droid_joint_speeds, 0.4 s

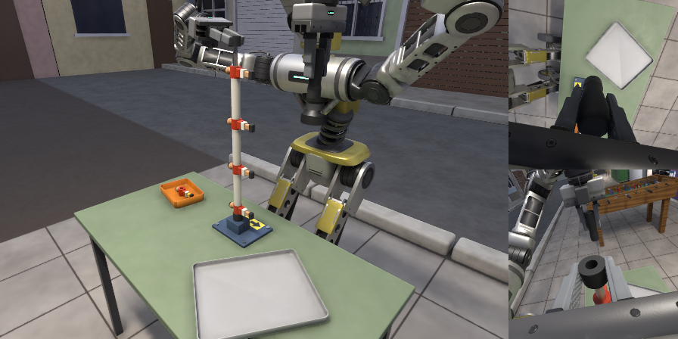R joints 105 58 -74 115 -30 46 -37, 358 -39 1201, 0 97 -26, 100 0 0, 30. L joints 146 46 -110 100 -49 105 140, 357 213 1147, 0 0 -100, 100 -5 0, 31. Torso joints 337. Base. Camera 913 600 1224, -64 -65 -41, -71 70 1

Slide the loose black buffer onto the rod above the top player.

[-0.16, 0.06, -0.03, 0.12, -0.06, -0.09, -0.12, 0.82, 0.00, 0.00, 0.00, 0.00, 0.00, 0.00, 0.00, 0.81, 0.000, 0.000, 0.000, 0.000]
